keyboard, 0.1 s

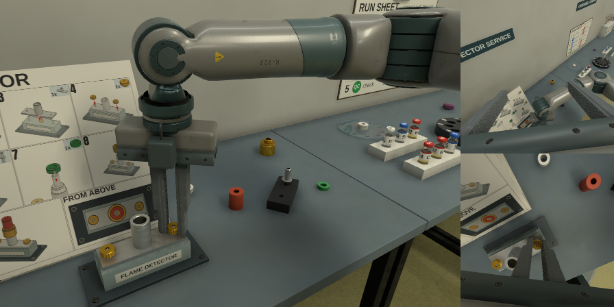R -78 340 416, 0 100 0, 100 0 -8, 18. L -97 -188 319, 13 55 82, 99 -6 -12, 128. Camera 402, 1 46 89, 100 -3 0

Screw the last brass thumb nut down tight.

R> z13
